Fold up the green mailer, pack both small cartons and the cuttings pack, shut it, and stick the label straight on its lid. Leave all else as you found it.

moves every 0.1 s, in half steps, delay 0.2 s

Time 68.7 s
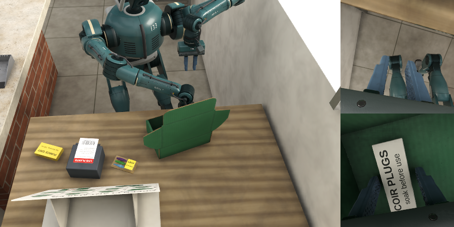C551 R525764438507599484408500462055e450696467 L528723496502599483401500487026e578667560

R493394513e488442511
R493402513e491448514
R497442508e497470511
R499482503e500492504
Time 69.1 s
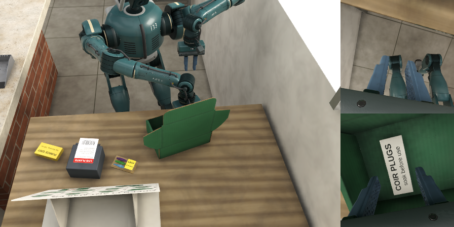C551 R524745440507598484407500462055e448685469 L528722496502599483401500487026e578666560

hold
hold
hold
hold
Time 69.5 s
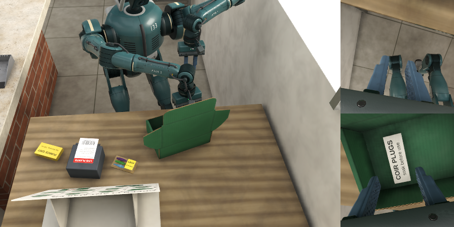C551 R524741441507599484407500462055e448684469 L528723496502599483401500487026e578666560

R481460494500498500500
R457424491500494500503
R425438485501488502500
R397476479502482504503e398474474
R383496475504480503500e386482476
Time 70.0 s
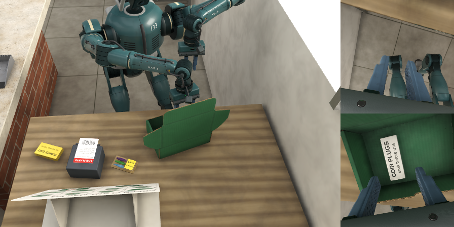C551 R517730439507599485409500459058e438678467 L528722496502599483401500487026e578666560

R380500477504482503500
R382500478502482504500
R382502478502482504505e396506496
R381500476504482503500e398510504
